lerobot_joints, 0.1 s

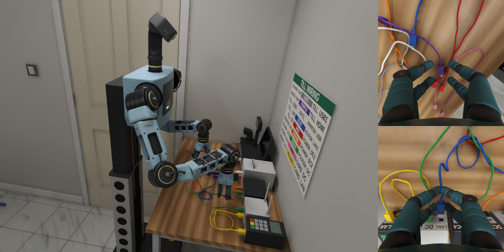R joints 23 28 -43 100 36 -97 -48, 424 -156 79, 0 0 -100, 0 100 0, 0, tips 19 -4 131, 19 6 131, -19 12 131, -19 -14 130. L joints -20 -8 -23 121 -16 -104 41, 291 100 75, 0 1 -100, -90 -43 -1, 26, tips 18 21 131, 19 -21 131, -19 -21 131, -19 21 131. Torso joints 870. Base. Camera 367 -1021 798, -13 90 -41, 98 17 6
{"right_j1.pos": 22.9, "right_j2.pos": 28.1, "right_j3.pos": -42.9, "right_j4.pos": 99.5, "right_j5.pos": 35.8, "right_j6.pos": -97.2, "right_j7.pos": -47.8, "right_grip.pos": 0, "right_thumb_x.pos": 19.3, "right_thumb_y.pos": -4.3, "right_thumb_z.pos": 131.5, "right_index_x.pos": 18.6, "right_index_y.pos": 5.6, "right_index_z.pos": 130.9, "right_middle_x.pos": -18.6, "right_middle_y.pos": 12.5, "right_middle_z.pos": 130.6, "right_ring_x.pos": -18.6, "right_ring_y.pos": -13.7, "right_ring_z.pos": 130.4, "left_j1.pos": -20.4, "left_j2.pos": -8.0, "left_j3.pos": -23.0, "left_j4.pos": 121.3, "left_j5.pos": -15.7, "left_j6.pos": -104.4, "left_j7.pos": 40.7, "left_grip.pos": 23, "left_thumb_x.pos": 18.4, "left_thumb_y.pos": 21.0, "left_thumb_z.pos": 131.4, "left_index_x.pos": 18.6, "left_index_y.pos": -21.4, "left_index_z.pos": 130.9, "left_middle_x.pos": -18.6, "left_middle_y.pos": -21.1, "left_middle_z.pos": 131.1, "left_ring_x.pos": -18.6, "left_ring_y.pos": 21.2, "left_ring_z.pos": 131.1, "t1.pos": 870.1, "forward.pos": 0.0, "left.pos": 0.0, "turn_left.pos": 0.0}

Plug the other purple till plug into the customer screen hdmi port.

{"right_j1.pos": 23.7, "right_j2.pos": 27.2, "right_j3.pos": -43.3, "right_j4.pos": 96.6, "right_j5.pos": 35.4, "right_j6.pos": -95.8, "right_j7.pos": -48.8, "right_grip.pos": 0, "right_thumb_x.pos": 19.0, "right_thumb_y.pos": 25.8, "right_thumb_z.pos": 109.6, "right_index_x.pos": 18.6, "right_index_y.pos": -34.4, "right_index_z.pos": 97.9, "right_middle_x.pos": -18.6, "right_middle_y.pos": -28.0, "right_middle_z.pos": 100.6, "right_ring_x.pos": -18.6, "right_ring_y.pos": 26.1, "right_ring_z.pos": 101.5, "left_j1.pos": -20.4, "left_j2.pos": -8.0, "left_j3.pos": -23.0, "left_j4.pos": 121.3, "left_j5.pos": -15.7, "left_j6.pos": -104.4, "left_j7.pos": 40.7, "left_grip.pos": 24, "left_thumb_x.pos": 18.3, "left_thumb_y.pos": 21.1, "left_thumb_z.pos": 131.4, "left_index_x.pos": 18.6, "left_index_y.pos": -21.1, "left_index_z.pos": 130.9, "left_middle_x.pos": -18.6, "left_middle_y.pos": -21.9, "left_middle_z.pos": 130.9, "left_ring_x.pos": -18.6, "left_ring_y.pos": 20.9, "left_ring_z.pos": 131.0, "t1.pos": 870.0, "forward.pos": 0.1, "left.pos": 0.0, "turn_left.pos": 0.0}
